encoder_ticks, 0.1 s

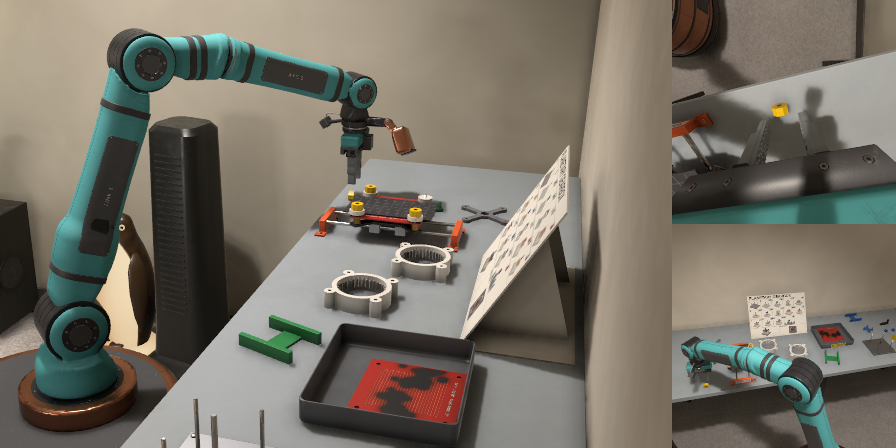R joints -18 15 92 1 72 47, 765 229 64, 1 2 -100, 49 87 2, 40. Base. Camera 226 -1702 687, 23 91 -35, 97 -24 2
1846,2215,3093,2057,2869,2581,40,0,0,2048

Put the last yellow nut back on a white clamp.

1846,2224,3105,2048,2864,2583,40,0,0,2048
